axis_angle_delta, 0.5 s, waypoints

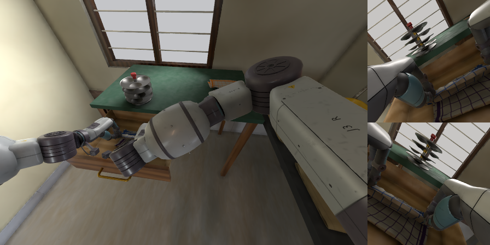R 605 215 734, 36 2 -93, 93 -2 36, 0, tips 19 48 154, 27 62 155, 6 61 154. L 613 401 736, 36 -4 -93, -93 3 -36, 0, tips 21 -49 153, 32 -59 154, 7 -61 154. Base. Head 7 46. Camera 256 9 1236, 69 8 -72, 12 -99 0

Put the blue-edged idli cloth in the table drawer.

right position: -2.9 0.0 -1.9; rotation: 0.01 1.00 0.01 5.6; thumb: 0.5 2.3 -0.9; index: 0.1 -1.6 -0.6; middle: 0.0 -0.5 -0.3
left position: -2.9 0.0 -1.9; rotation: 0.09 1.00 0.00 5.4; thumb: 0.3 -2.3 -0.9; index: -0.3 1.2 -0.6; middle: 0.0 0.7 -0.3
base: 0.0 0.0 0.0
